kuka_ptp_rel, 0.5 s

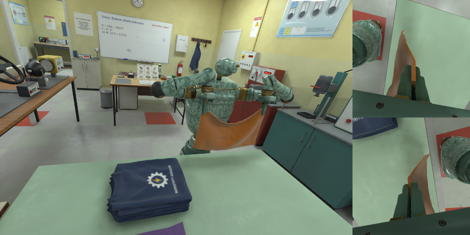R joints 111 54 -66 133 -123 137 120, 361 -213 1122, 17 0 -98, -98 0 -17, 3. L joints 110 55 -65 132 -124 138 118, 363 218 1121, 17 0 -99, 99 0 17, 3. Torso joints 290. Base. Camera 1136 -639 1459, -86 29 -41, 26 96 13

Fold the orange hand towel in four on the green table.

R: PTP_REL {A1 -1.78, A2 1.61, A3 -1.31, A4 -0.46, A5 -1.53, A6 -2.00, A7 -1.49}
R: GRIP(0.4)
L: PTP_REL {A1 -1.58, A2 1.69, A3 -1.11, A4 -0.57, A5 -1.60, A6 -1.92, A7 -1.30}
L: GRIP(0.0)
